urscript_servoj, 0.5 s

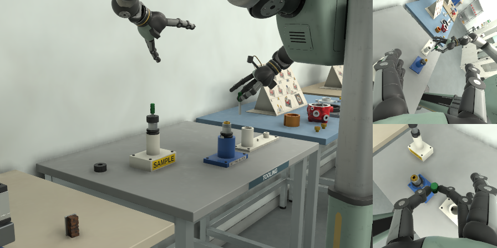R joints 58 51 -78 116 -38 -11 158, 503 -25 1083, 27 69 -67, 93 -36 0, 11, tips 0 -16 144, 23 78 145, 0 13 146, -23 78 145. L joints 47 108 -55 124 -20 43 -156, 440 302 1301, 35 -82 -46, -56 -57 60, 126, tips 0 76 145, 23 -74 147, 0 -74 147, -23 -74 147. Torso joints 922. Base. Camera -870 998 1369, 85 -48 -22, -50 -87 0
servoj([1.0200, 0.8928, -1.3660, 2.0313, -0.6585, -0.1929, 2.7612]) # right
rq_move(232) # right
set_thumb([0.000, -0.016, 0.144]) # right
set_index([0.023, 0.078, 0.145]) # right
set_middle([0.000, 0.013, 0.146]) # right
set_ring([-0.023, 0.078, 0.145]) # right
servoj([0.8285, 1.8790, -0.9673, 2.1672, -0.3487, 0.7533, -2.7269]) # left
rq_move(0) # left
set_thumb([0.000, 0.076, 0.145]) # left
set_index([0.023, -0.074, 0.147]) # left
set_middle([0.000, -0.074, 0.147]) # left
set_ring([-0.023, -0.074, 0.147]) # left
set_torso([0.922])
set_base([0.000, 0.000, 0.0000])

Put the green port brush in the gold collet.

servoj([1.0343, 0.6950, -1.3984, 2.0360, -0.7098, -0.2839, 2.7946]) # right
rq_move(255) # right
set_thumb([0.000, -0.011, 0.142]) # right
set_index([0.023, 0.077, 0.145]) # right
set_middle([0.000, 0.006, 0.143]) # right
servoj([0.8293, 1.8800, -0.9671, 2.1690, -0.3482, 0.7530, -2.7257]) # left
set_base([0.000, 0.000, -0.0004])
